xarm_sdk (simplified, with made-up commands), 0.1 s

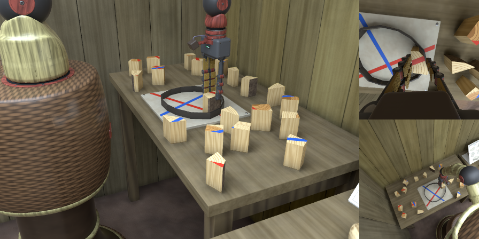R 540 86 90, 0 0 -100, 36 -93 0, 38. Base. Camera 258 -904 497, 15 88 -44, 98 -17 -1
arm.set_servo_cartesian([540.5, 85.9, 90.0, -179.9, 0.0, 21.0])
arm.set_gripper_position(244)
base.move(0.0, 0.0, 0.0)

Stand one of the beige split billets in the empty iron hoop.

arm.set_servo_cartesian([540.5, 86.4, 89.6, -180.0, 0.1, 21.0])
arm.set_gripper_position(341)
base.move(0.2, 0.0, 0.0)
